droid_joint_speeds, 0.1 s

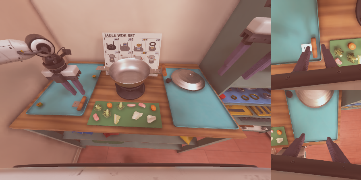R joints 117 67 -93 98 -76 110 -131, 419 -380 268, 0 0 -100, -27 -96 0, 74. L joints 104 60 -107 102 -84 82 -138, 461 317 97, 1 -1 -100, 2 -100 1, 38. Torso joints 379. Base. Head 0 50. Camera 147 0 493, 64 0 -77, 0 -100 0

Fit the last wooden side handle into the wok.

[0.00, 0.00, 0.00, 0.00, 0.00, 0.00, 0.01, 0.42, -0.07, 0.06, -0.02, -0.04, -0.02, -0.06, -0.18, 0.70, 0.000, 0.000, 0.000, 0.00, 0.00, 0.00]
